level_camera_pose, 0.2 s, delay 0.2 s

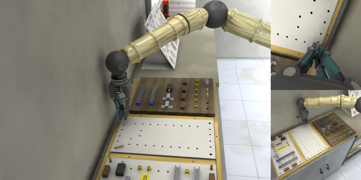R -107 701 977, 0 100 0, -98 0 18, 6. Base. Camera 777, -4 52 85, 100 9 0
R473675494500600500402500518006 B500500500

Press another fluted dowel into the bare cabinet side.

R473676494500600500402500518000
